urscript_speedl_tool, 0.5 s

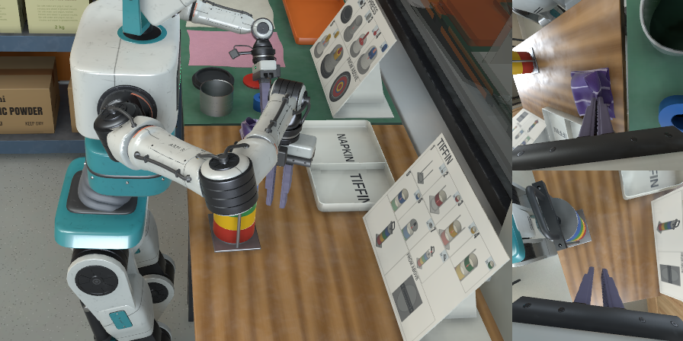R 110 1005 1218, 0 100 0, 97 0 -25, 18. L 107 1176 1778, 10 82 -56, -13 57 81, 2. Base. Camera 1222, 4 61 79, 100 -7 0

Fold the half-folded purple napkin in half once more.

speedl(in_tool([0.000, 0.000, 0.000, 0.00, 0.00, 0.00]), a=5) # right
rq_move(219) # right
speedl(in_tool([0.002, 0.027, 0.005, 0.03, 0.00, -0.02]), a=5) # left
rq_move(205) # left
set_base([0.000, 0.000, 0.000])
